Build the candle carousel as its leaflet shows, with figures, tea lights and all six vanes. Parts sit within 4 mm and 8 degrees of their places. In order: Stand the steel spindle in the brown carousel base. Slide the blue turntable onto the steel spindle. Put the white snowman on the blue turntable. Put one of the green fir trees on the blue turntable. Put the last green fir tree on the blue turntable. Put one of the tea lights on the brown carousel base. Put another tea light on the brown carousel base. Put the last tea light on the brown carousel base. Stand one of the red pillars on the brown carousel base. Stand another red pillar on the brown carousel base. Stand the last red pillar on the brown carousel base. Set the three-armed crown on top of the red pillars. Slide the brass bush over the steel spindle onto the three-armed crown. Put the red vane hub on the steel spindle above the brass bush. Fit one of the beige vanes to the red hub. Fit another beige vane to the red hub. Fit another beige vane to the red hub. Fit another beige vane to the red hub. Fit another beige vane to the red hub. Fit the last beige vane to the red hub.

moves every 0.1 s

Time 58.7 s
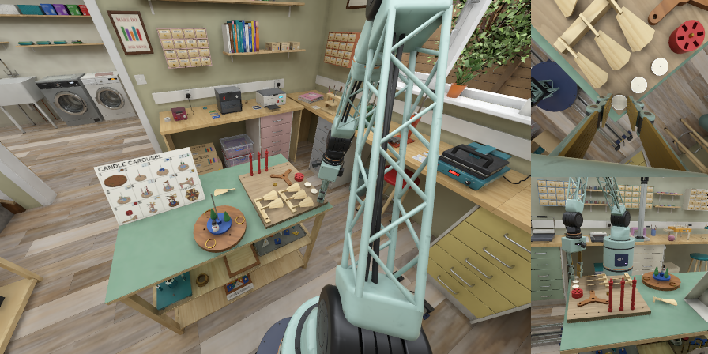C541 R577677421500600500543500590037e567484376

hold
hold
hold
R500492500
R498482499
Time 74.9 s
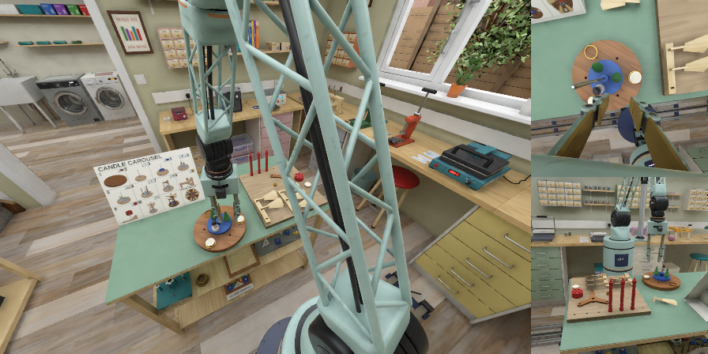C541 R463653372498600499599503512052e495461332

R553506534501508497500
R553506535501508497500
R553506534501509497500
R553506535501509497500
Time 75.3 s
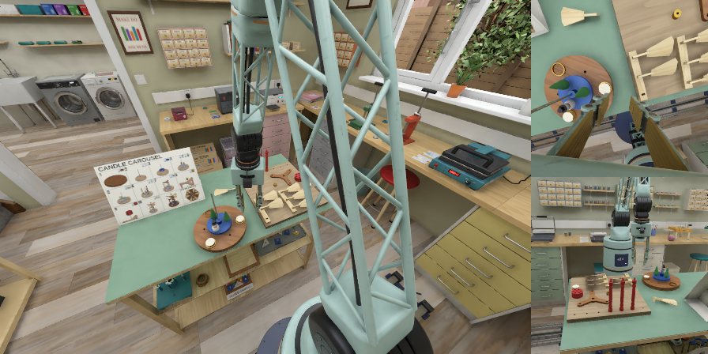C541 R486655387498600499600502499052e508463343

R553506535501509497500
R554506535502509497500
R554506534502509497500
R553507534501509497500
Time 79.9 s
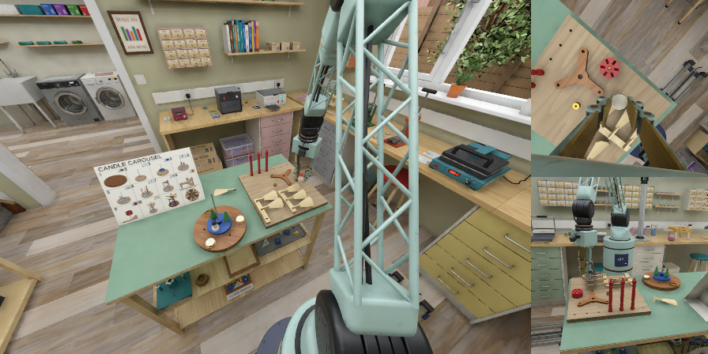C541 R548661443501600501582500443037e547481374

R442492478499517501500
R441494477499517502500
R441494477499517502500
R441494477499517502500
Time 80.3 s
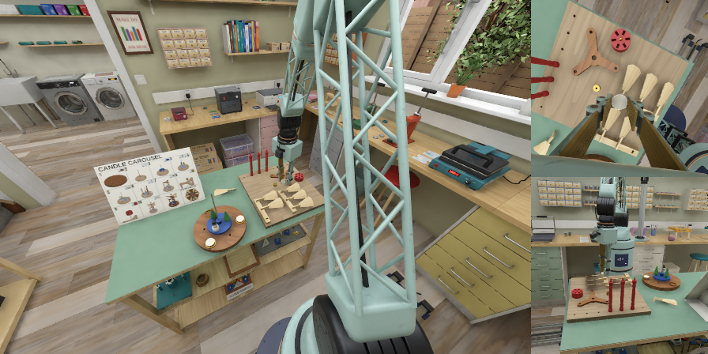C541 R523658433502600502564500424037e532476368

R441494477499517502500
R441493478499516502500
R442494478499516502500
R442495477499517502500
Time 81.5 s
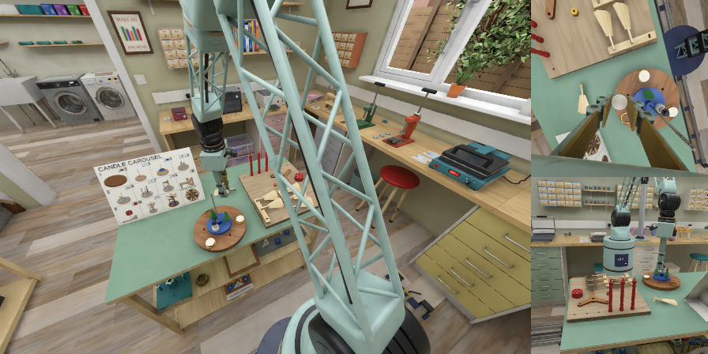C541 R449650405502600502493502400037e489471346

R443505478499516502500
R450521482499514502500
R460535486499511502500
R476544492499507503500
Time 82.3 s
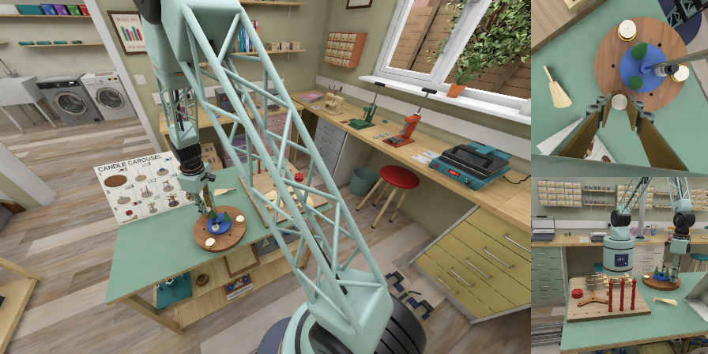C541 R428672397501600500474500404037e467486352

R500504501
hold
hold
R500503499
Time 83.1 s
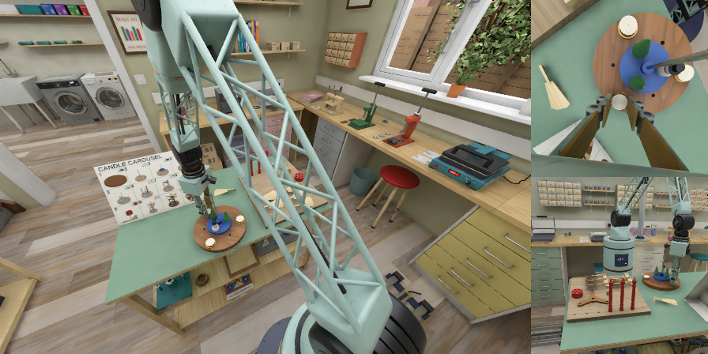C541 R428675397501600500474500404037e466488353

R500506500
R500504500
hold
hold
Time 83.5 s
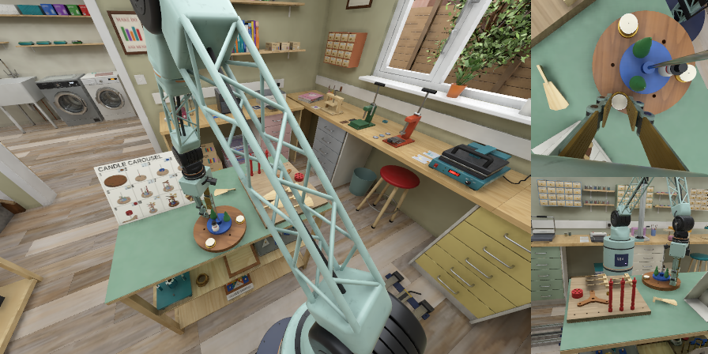C541 R428676397500600500474500404037e465489354

R500501500500500500515
hold
hold
hold
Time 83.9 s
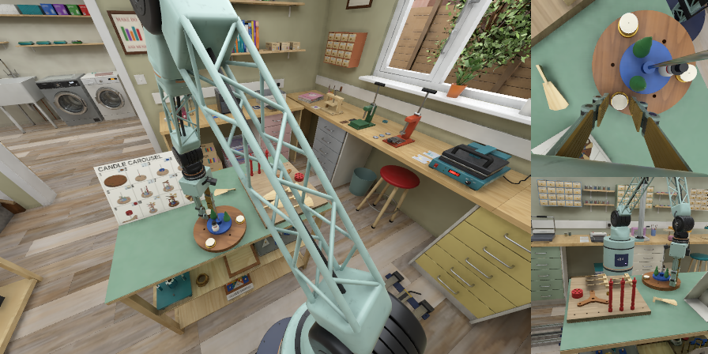C541 R428677397500600500474500404052e465489354

hold
hold
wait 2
R500492500
R501483501
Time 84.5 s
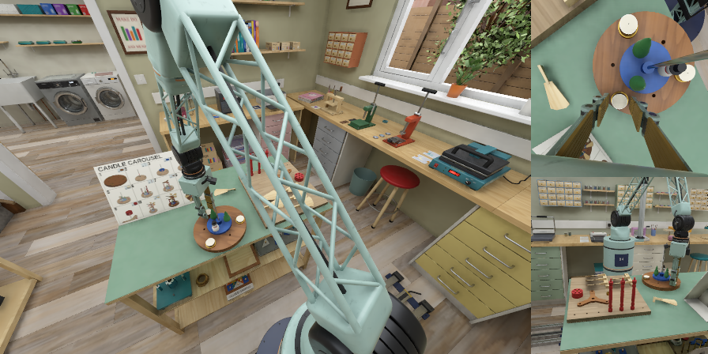C541 R428674397500600500474500404052e466488354

R505476508500498500500
R510477518500494499500
R518484532500489499500
R525492543500485500484
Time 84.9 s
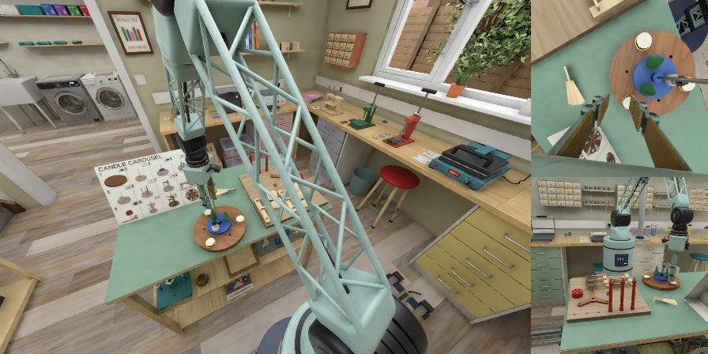C541 R434666407500600501485501401052e473483353

R530497552499482500500
R531497554500481500500
R531496554501482500500
R531496554502482499500
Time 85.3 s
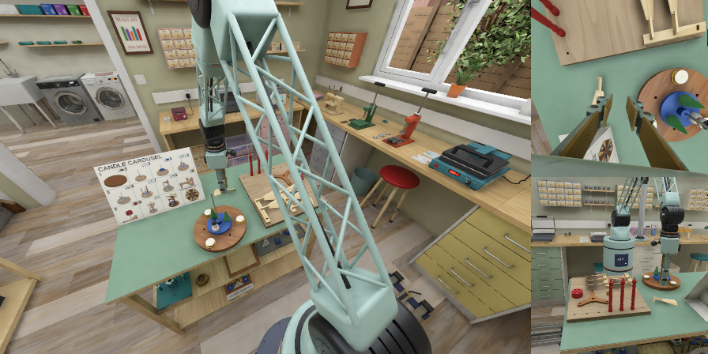C541 R447664430499600499513499401036e483487365

R531496554502482499500
R531497554502482499500
R531496554502481500500
R530497553502482500500
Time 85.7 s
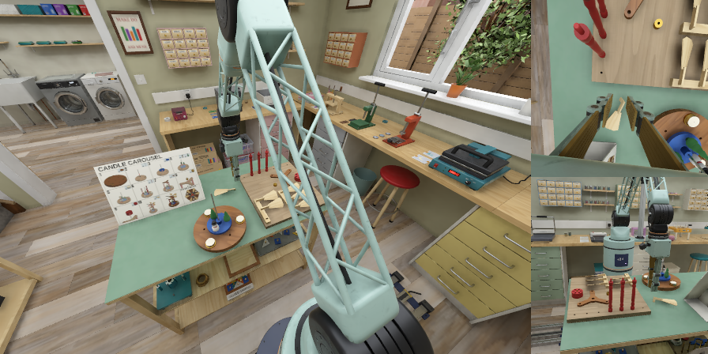C541 R460662452499600499540499408036e493493376

R527497548502484499500
R523498540502486499500
R516498529502490499500
R510499518502494499500
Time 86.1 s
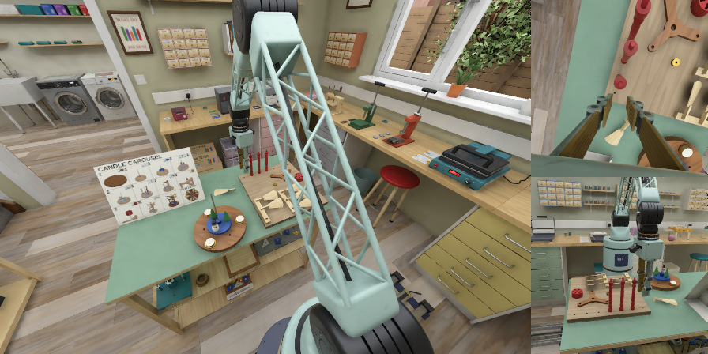C541 R469661467500600498556499417036e499499385

R504500508
hold
hold
hold
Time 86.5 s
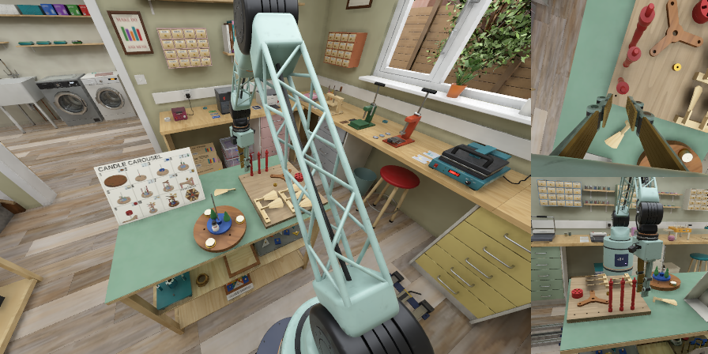C541 R470661469500600500557500418036e500499385

R500500500501500500500
hold
R500500500
R501501501
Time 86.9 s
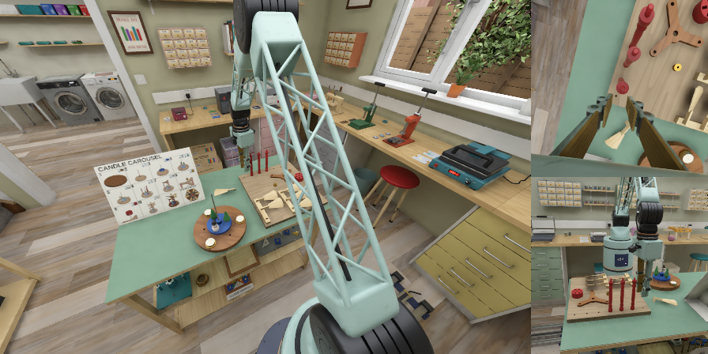C541 R470661469500600500557500418036e500499385

R505502504
R509504508
R515507512
R519509514
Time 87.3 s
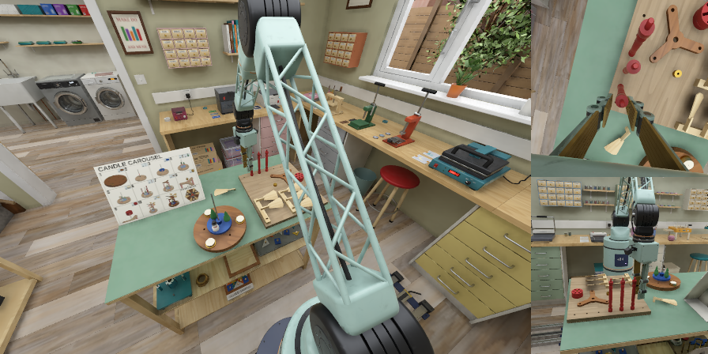C541 R475663472500600500557500418036e502501387

R517507512
R512505509
R506502504
hold
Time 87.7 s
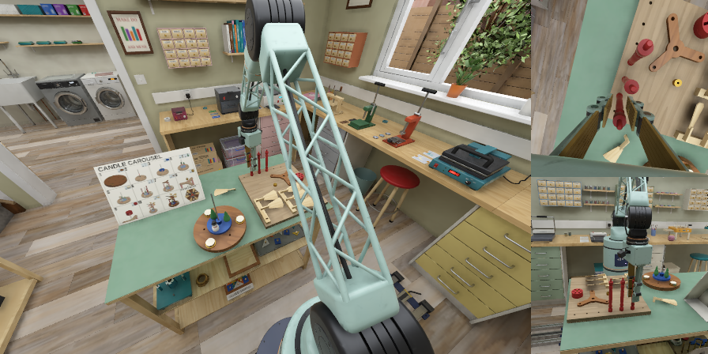C541 R479665475500600500557500418036e505503390

hold
R500500500500500500472
hold
hold
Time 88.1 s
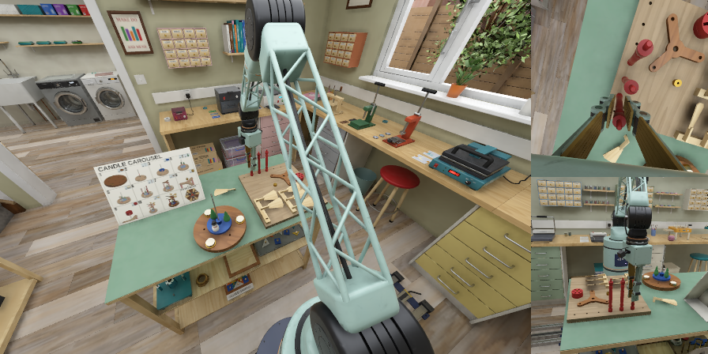C541 R479665475500600500557500418017e505503390

hold
hold
hold
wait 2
R500492500
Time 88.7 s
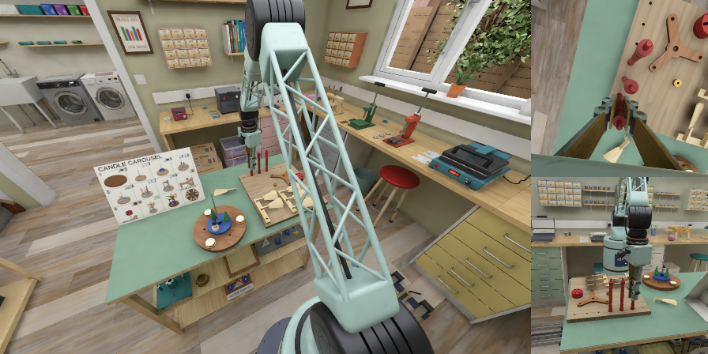C541 R479665475500600500557500418015e505503390

R500482499
R498472494
R494470487
R488478472
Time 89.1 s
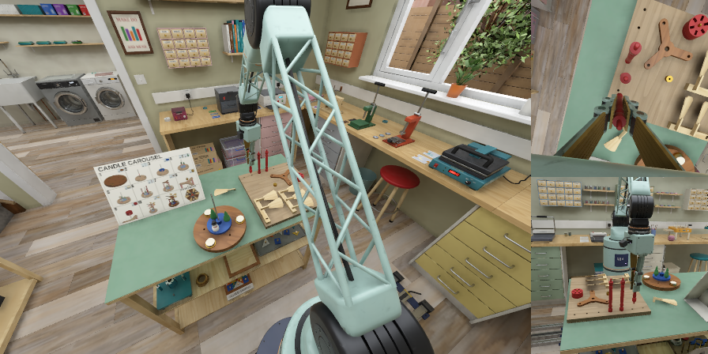C541 R478654472499600501557501418015e506496385

R482489457
R478497447
R476497442
R475497441
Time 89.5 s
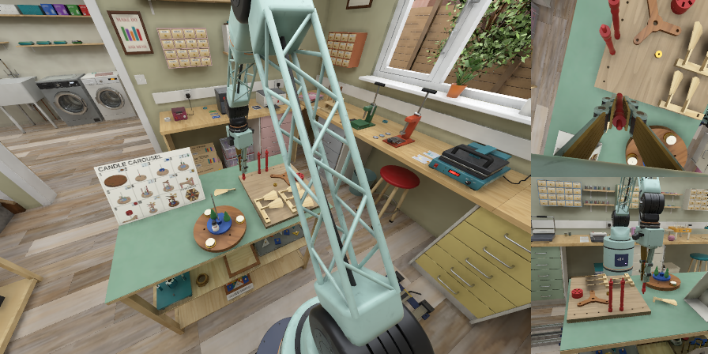C541 R468652449500600502557502418015e500485372

R475497440
R476498440
R477500441
R478505441
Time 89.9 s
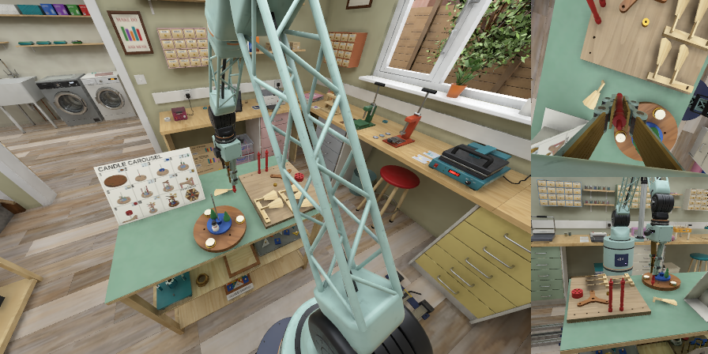C541 R458652423500600502557502418015e494476358

R480509441
R483512447
R487513455
R491511468
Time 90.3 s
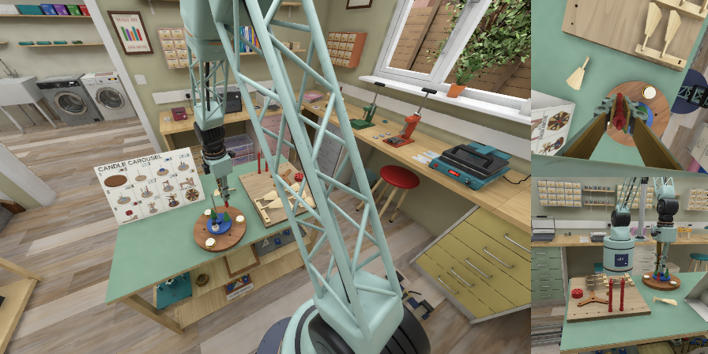C541 R451657402500600502557501418015e487473348

R495508480
R498504492
hold
hold
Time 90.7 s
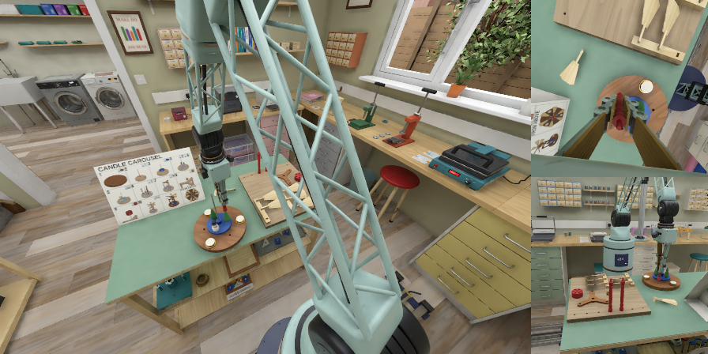C541 R450658399500600500557500418015e485473348

hold
hold
R501502499
R501505499
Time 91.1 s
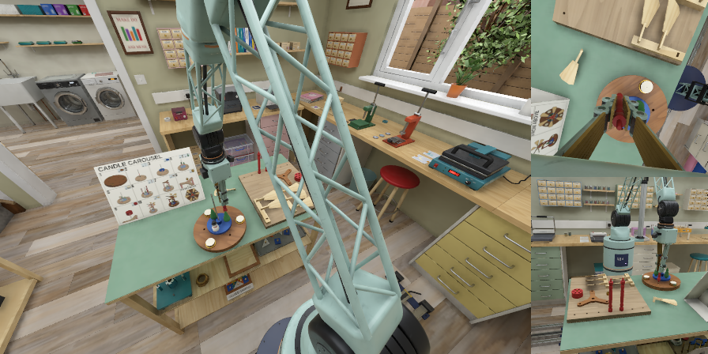C541 R450659398500600500557500418015e485473348

R500507499
R500506500
R500506500
R500507500
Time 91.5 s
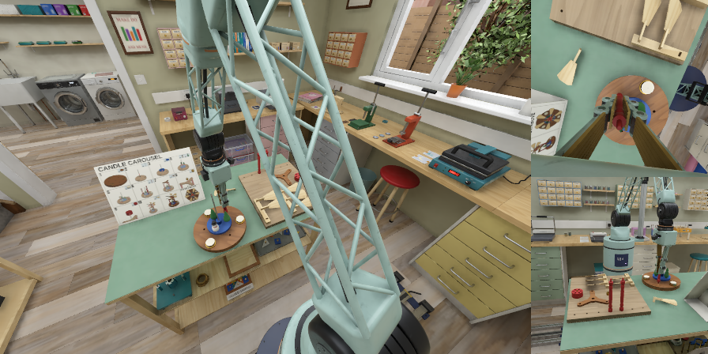C541 R450662398500600500557500418015e484475350

R500509500
R500508500500501500500
R500505500
R500502500500500500500
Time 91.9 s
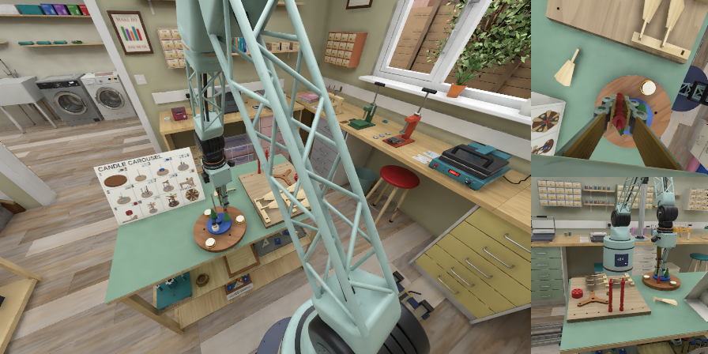C541 R450664398500600500556500417015e483477351

hold
hold
R500501500500500500519
hold
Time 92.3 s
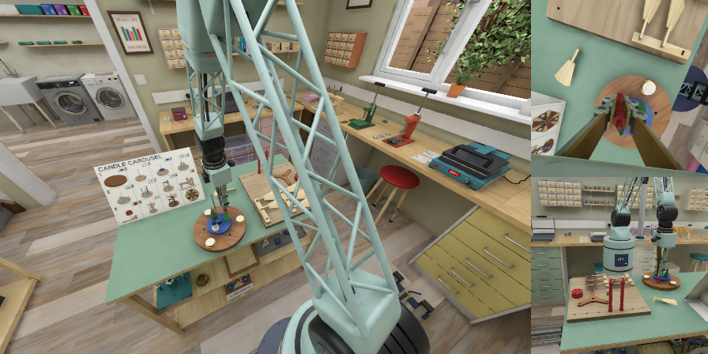C541 R450664398500600500556500417018e483477351

hold
hold
hold
hold
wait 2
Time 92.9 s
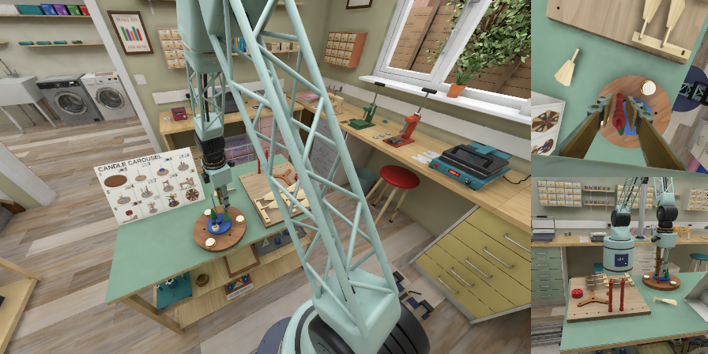C541 R450665398500600500556500417034e483477351

R506499505
R515498511
R525497522
R530496533500499500500
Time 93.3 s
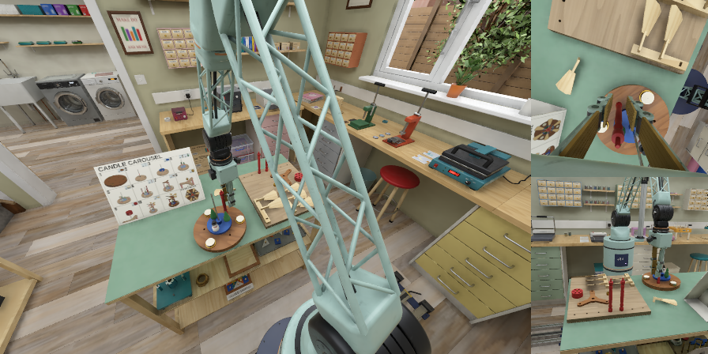C541 R456664403500600500557500418034e487476354

R529497547500497500500
R524498556500496499500
R521499560500496499500
R520499561501496499500
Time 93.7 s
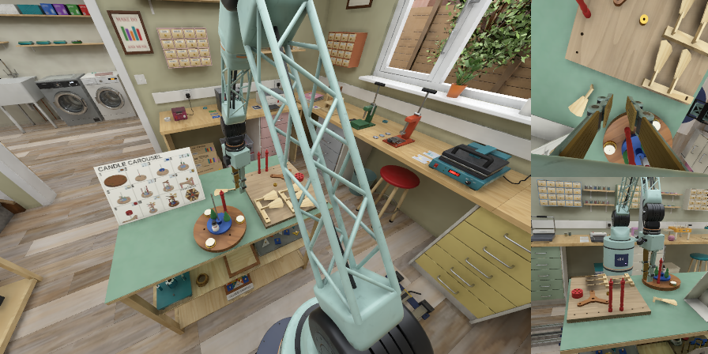C541 R468662428499600498561499421034e496481365

R521499561502496499500
R520499562503496499500
R520499561503495499500
R520499560502495499500
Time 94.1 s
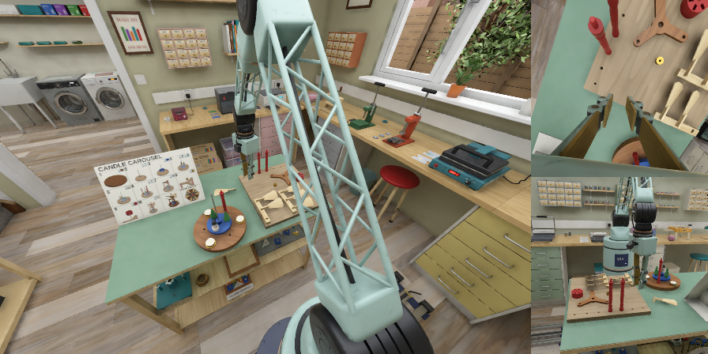C541 R476662451500600498566499425034e503490378

R518499555502496500500
R515499546503497500500
R511499533
R506500521503499499500
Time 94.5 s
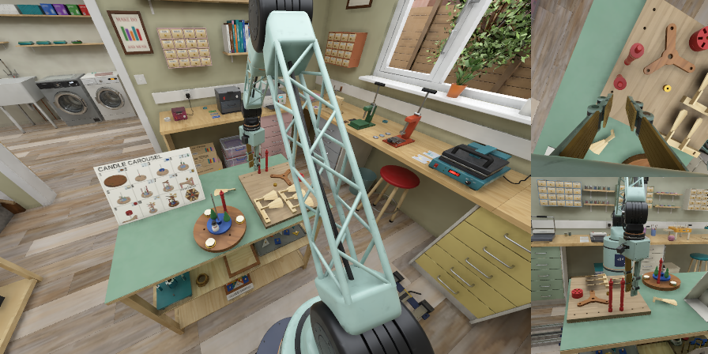C541 R483661471499600498569499428034e508498387

R503500510
hold
hold
hold
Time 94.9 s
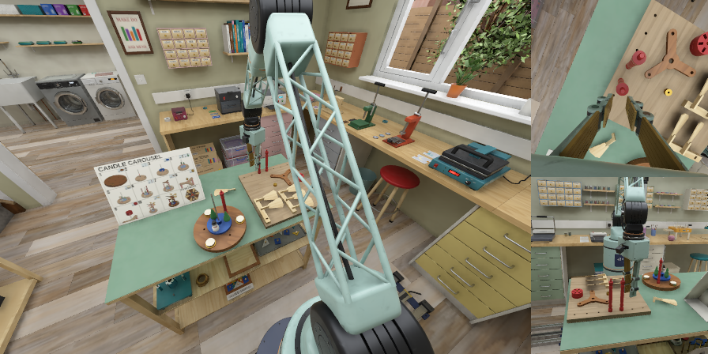C541 R484661473500600500570500428034e508499388

hold
hold
R503502504
R507505508
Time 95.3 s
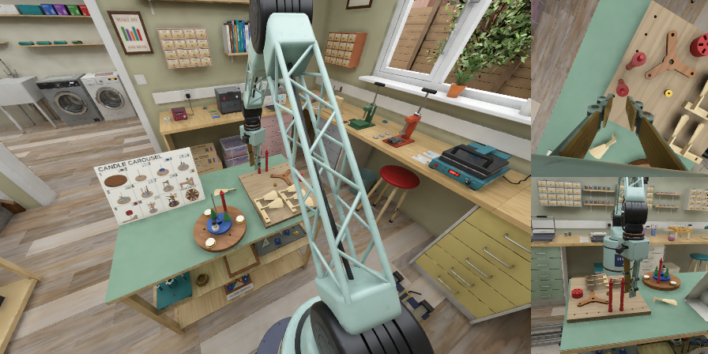C541 R484662474500600501570500428034e508499388

R513508514
R515508516
R514506515
R511505510
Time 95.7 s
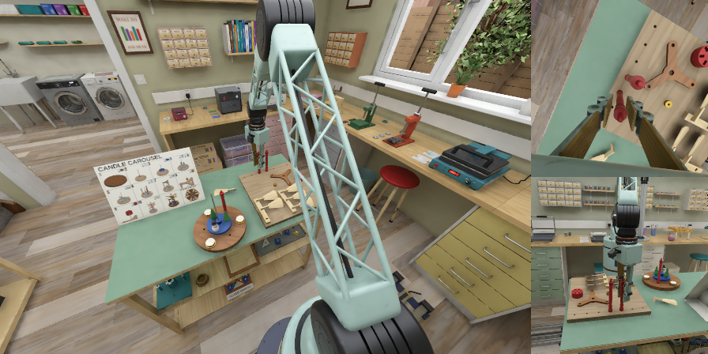C541 R490665480500600500570500428034e511503392

R505503505
R501501502
hold
R500499500500500500474
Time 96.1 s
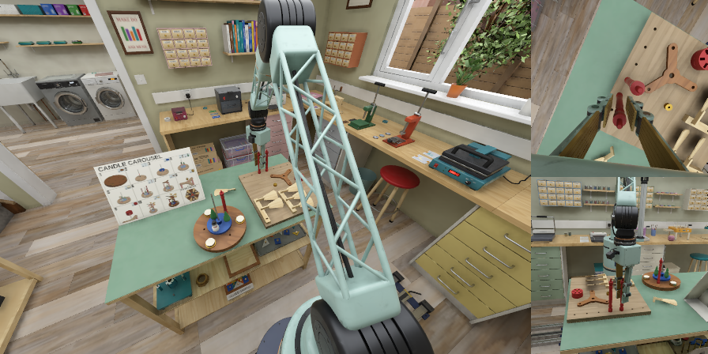C541 R491665481500600500570500428034e512504393

hold
hold
hold
hold
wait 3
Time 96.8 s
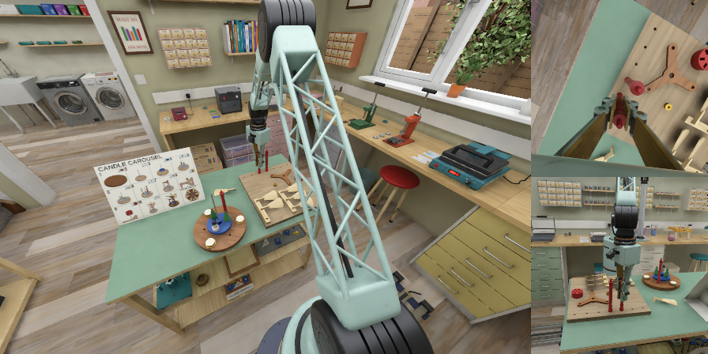C541 R491665481500600500570500428015e512504393

R500492500
R500482500
R500468496
R498461489
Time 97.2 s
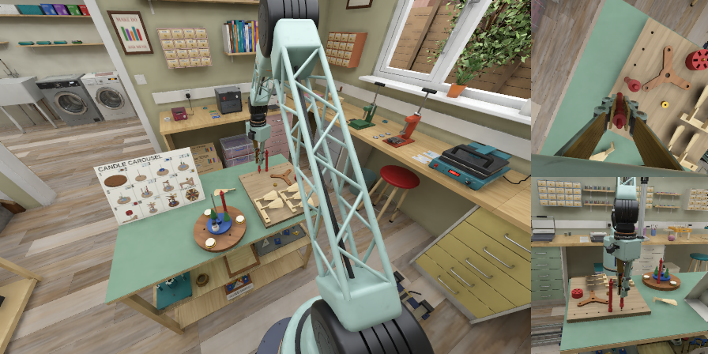C541 R491658480500600500570500428015e513500390

R495466474
R492477458
R490491446
R489498440
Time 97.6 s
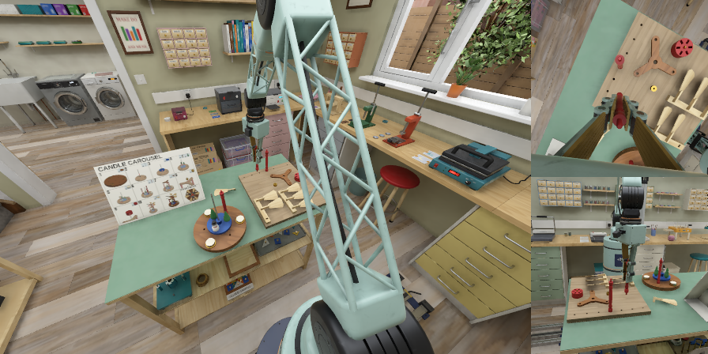C541 R488647465500600502570502428015e512486377

R488503438
R488503437
R489502437
R489502438
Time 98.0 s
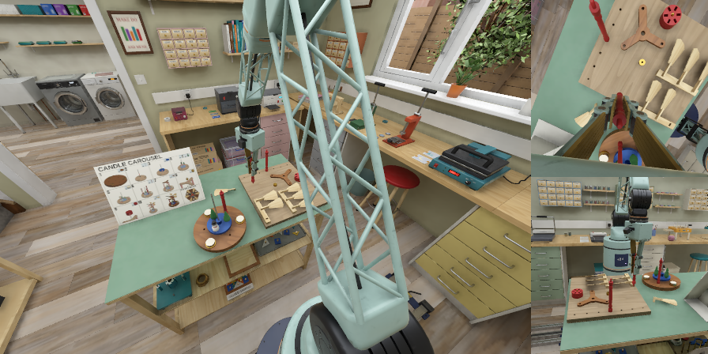C541 R483648438500600503570502428015e508475362

R488503438
R488503437
R489503437
R489502438
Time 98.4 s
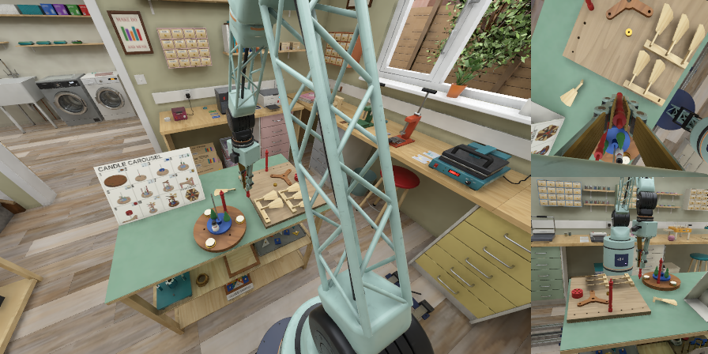C541 R478649411500600503570502428015e505467349

R487504438
R485505439
R480509440
R476512444
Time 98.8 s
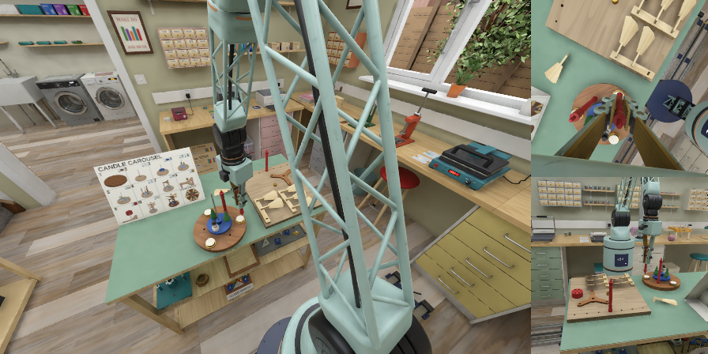C541 R471652385500600503570502428015e499462337

R474515452
R475515462
R480512475
R487508485
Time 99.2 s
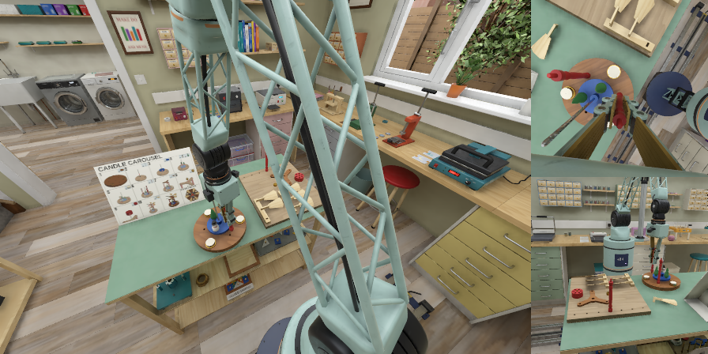C541 R461657369501600502570500428015e489464332

R494504494
hold
hold
R499500500
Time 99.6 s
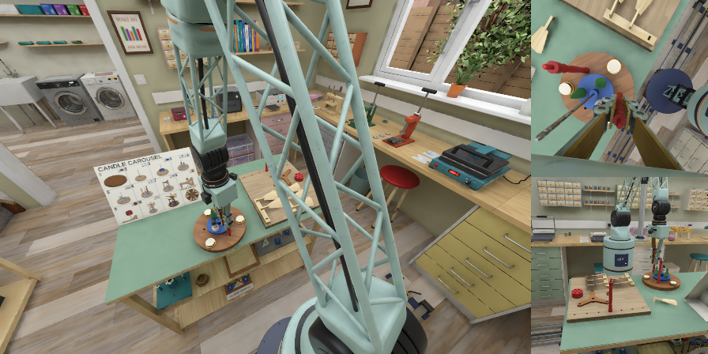C541 R459658367500600500570500428015e487464333

R499500500
hold
hold
R500502500
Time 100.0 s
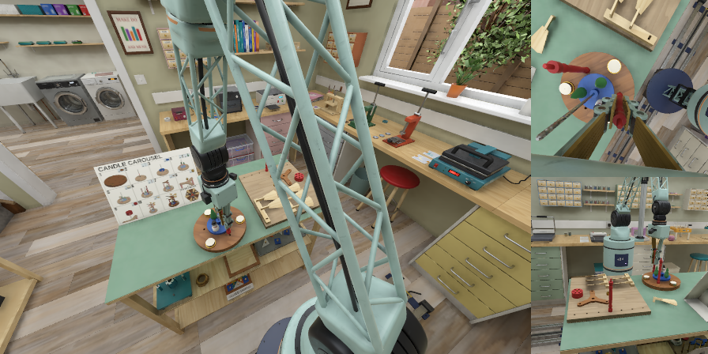C541 R459658367500600500570500428015e487464333

R500505500
R500506501
R500506500
R500506500
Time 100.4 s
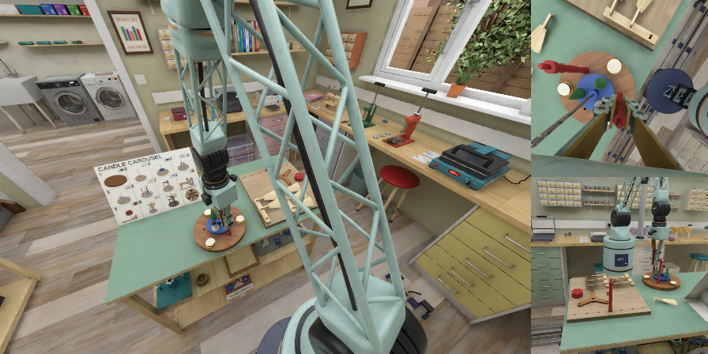C541 R459661367500600500570500428015e486466335

R500508500501499500500
R500509500
R499508500
hold
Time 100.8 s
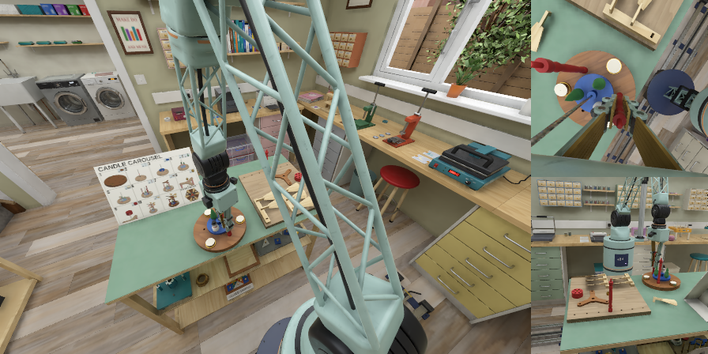C541 R459664367500600500570500429015e483468337

hold
R500501500
hold
R500501500500500501519
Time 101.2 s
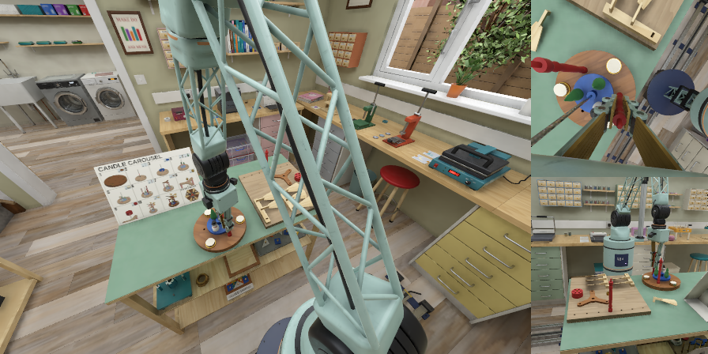C541 R459664367500600501570500429015e483468337

hold
hold
hold
hold
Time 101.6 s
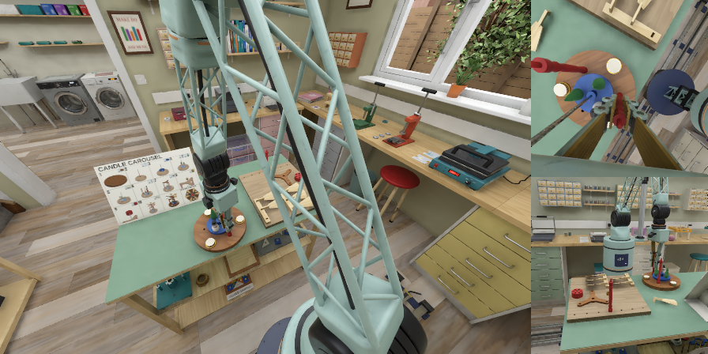C541 R459664367500600500570500429015e483468337

hold
hold
hold
hold
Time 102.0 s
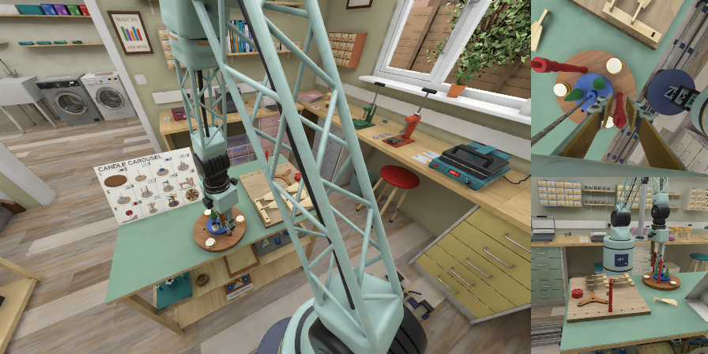C541 R459664367500600501570501429034e483468337

hold
R505499506
R512498513
R520497523
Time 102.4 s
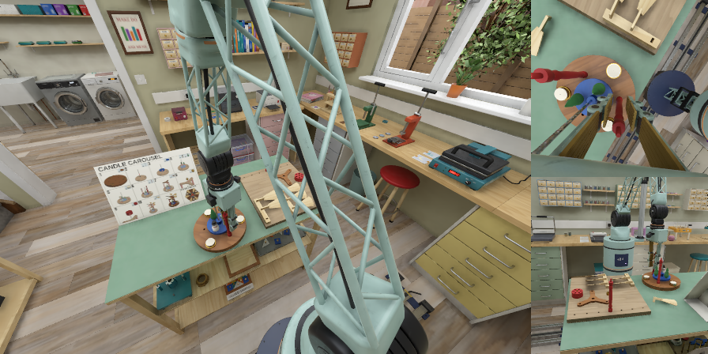C541 R462664371499600500570501429034e486468339

R524497533500499500500
R524497545500497499500
R521498554500496499500
R518499558501495499500
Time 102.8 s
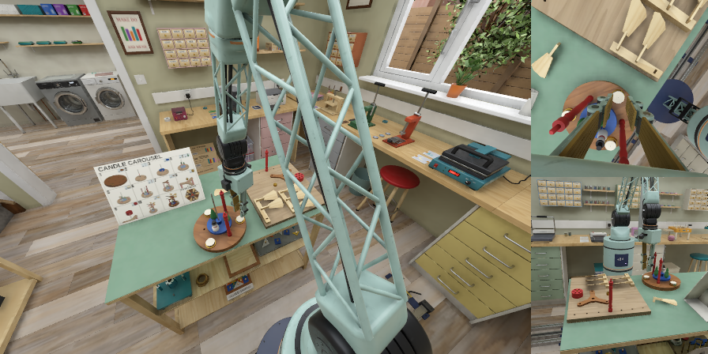C541 R472663391499600499574500432034e495470348

R518500559501494499500
R518500558502494499500
R518499560502494499500
R518499559502494499500
